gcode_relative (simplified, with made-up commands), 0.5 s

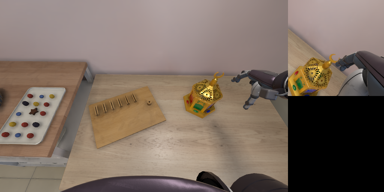R 352 -313 309, 7 1 -100, 100 -7 7, 81, tips 13 -10 103, 20 90 104, 5 89 105, -9 34 55, -18 32 50. Base. Head 0 56. Camera 121 -3 631, 56 0 -83, 0 -100 0

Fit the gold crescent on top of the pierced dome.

G91 G1 X1.0 Y-0.2 Z-1.0
